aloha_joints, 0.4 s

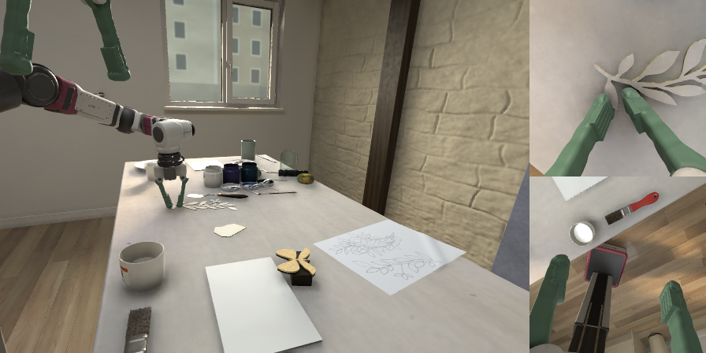R joints 115 8 6 -157 116 -160, 527 2 366, 0 0 -100, 0 -100 0, 100. L joints -6 69 104 -113 88 -44, 310 413 19, 4 3 -100, 82 57 5, 12. Torso joints 808. Camera 850 -233 346, -35 89 -28, 93 37 4
[-0.101, 1.211, 1.808, -1.976, 1.529, -0.766, 0.12, 2.007, 0.136, 0.100, -2.734, 2.020, -2.798, 1.00, 0.808]

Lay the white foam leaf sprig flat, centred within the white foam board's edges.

[-0.112, 1.203, 1.813, -1.986, 1.522, -0.765, 0.12, 2.004, 0.135, 0.107, -2.733, 2.023, -2.795, 1.00, 0.808]
